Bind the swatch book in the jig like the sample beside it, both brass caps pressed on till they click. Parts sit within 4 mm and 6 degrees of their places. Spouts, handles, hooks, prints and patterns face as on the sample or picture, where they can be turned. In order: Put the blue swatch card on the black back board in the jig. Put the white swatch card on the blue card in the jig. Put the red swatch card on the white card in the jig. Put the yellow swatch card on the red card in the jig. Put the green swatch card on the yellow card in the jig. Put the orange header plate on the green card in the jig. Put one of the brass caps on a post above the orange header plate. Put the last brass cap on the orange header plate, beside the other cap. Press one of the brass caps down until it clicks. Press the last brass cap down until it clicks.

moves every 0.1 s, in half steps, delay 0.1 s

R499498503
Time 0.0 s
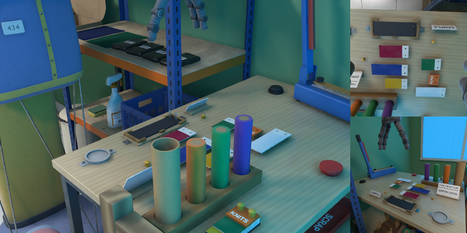C526 R498570534500600500576500566152t500408677i515590678m485590678e395465494

B500500506
B500500521
B500500538
B500500545
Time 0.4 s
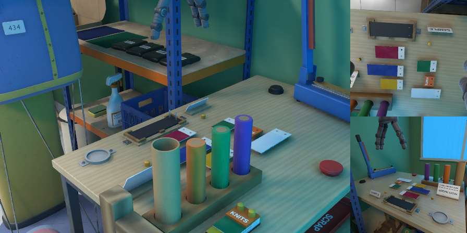C526 R501570540500600501573499569152t500408677i515590678m485590678e398465495

B500500541
B500500526
hold
R496496500
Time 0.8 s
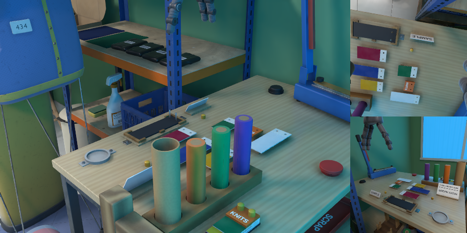C526 R508571556500600500566500576152t500408677i515590678m485590678e411465501

hold
hold
hold
hold
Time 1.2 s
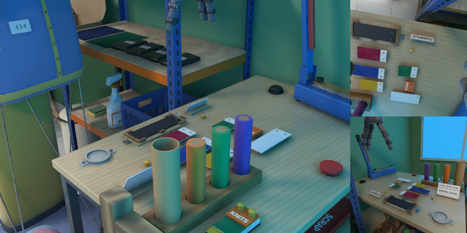C526 R508570555500600500566500575152t500408677i515590678m485590678e411465501

hold
hold
R493506498500494500500t500508500i500492500m500492500
R487516494500486500500t500512500i500488500m500488500
R480528486500478500500t500511500i500489500m500489500
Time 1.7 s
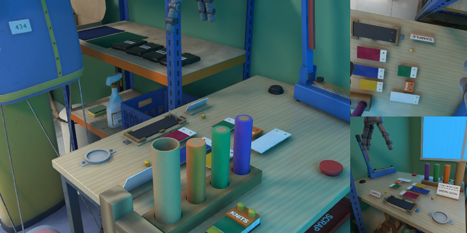C526 R507571555500600500564500577152t500410677i515588678m485588678e411465501

R476536482500470500500t500509499i500490499m500490499
R472542479500466500500t500507500i500489500m500489500
R470544479500464500500t500506500i500489500m500489500
R470544479500464500500t500506500i500488500m500488500e488508475
